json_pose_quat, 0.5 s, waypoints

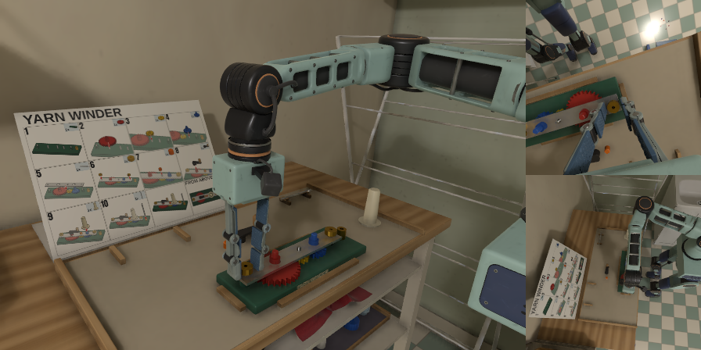R 399 256 77, 0 0 -100, 5 100 0, 33. Base. Camera -2 589 416, 70 -63 -34, -66 -75 4
{"arm": {"position": [0.399, 0.256, 0.077], "rotation": [0.000, -0.023, -1.000, 0.002], "gripper": 0.033}, "base": [0.000, 0.000, 0.000]}

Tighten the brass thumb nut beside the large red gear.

{"arm": {"position": [0.400, 0.256, 0.077], "rotation": [-0.001, 0.382, -0.924, 0.001], "gripper": 0.020}}
